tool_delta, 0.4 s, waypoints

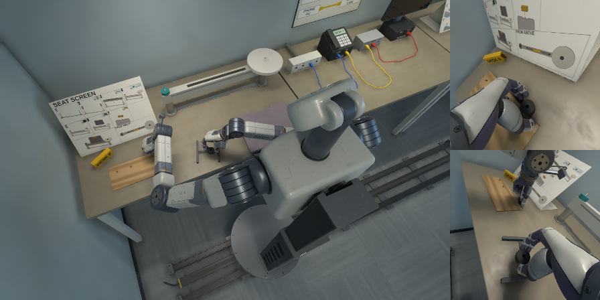R -61 1124 633, -9 98 -19, -91 0 42, 28, tips 14 26 124, 24 68 125, 7 69 125, -10 43 56, -22 42 51. L -349 1163 664, 12 99 10, 99 -12 0, 50, tips 15 -14 124, 24 -80 125, 6 -79 125, -10 -40 66, -22 -39 60. Base. Camera 1962, 1 87 49, 100 -1 0

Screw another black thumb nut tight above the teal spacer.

R500500500500500500485t501519495i498489497m500492497r500500500l500500500 L500501502499500500465t500484500i500518500m500516501r500501500l500500500 B500500500
